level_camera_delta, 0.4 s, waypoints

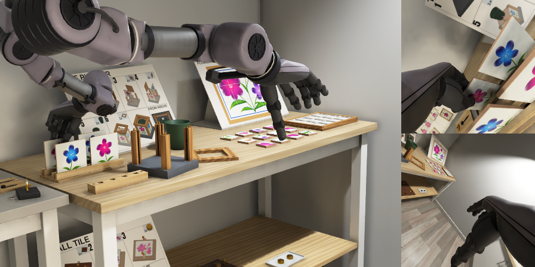R 167 221 1151, 35 92 18, 45 -33 83, 96, tips 15 -12 123, 26 105 124, 5 106 125, -16 106 122, -40 102 103. L -424 401 1782, -38 90 -22, 63 8 -77, 8, tips 15 -35 124, 21 -58 125, 5 -57 125, -11 -40 66, -27 -38 60. Base. Camera 494, -1 21 98, 100 3 0

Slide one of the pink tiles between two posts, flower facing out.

Rt500500500i500500500m500500500r500500500l500500500 L500500500500500500494t500499500i500506500m500504500r500500500l500501499
